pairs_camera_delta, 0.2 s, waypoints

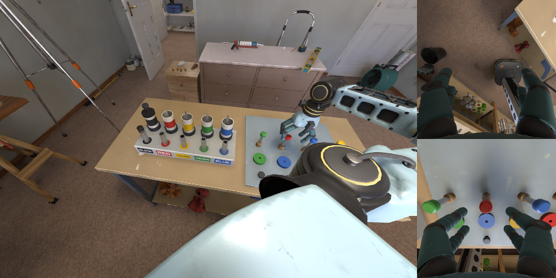R 362 -13 598, -1 62 79, 99 13 -9, 64, tips 18 -40 131, 19 40 131, -19 40 131, -19 -40 131. L -521 138 230, 0 62 79, 81 -46 36, 112, tips 19 66 131, 19 -66 131, -19 -66 131, -19 66 131. Base. Head -35 52. Camera 590, 0 -62 -79

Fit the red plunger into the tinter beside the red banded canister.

R: position x=+0 y=+15 z=+19 rotation rx=-0.4 ry=-0.1 rz=+0.0 grip=-40 thumb thumb_x=+0 thumb_y=+22 thumb_z=+0 index index_x=+0 index_y=-21 index_z=+0 middle middle_x=+0 middle_y=-21 middle_z=+0 ring ring_x=+0 ring_y=+21 ring_z=+0 | L: position x=+0 y=+0 z=+0 rotation rx=+0.1 ry=+0.0 rz=+0.0 | base forward=+0 left=+0 turn_left=+0.0 | head pan=+0.4 tilt=-0.1
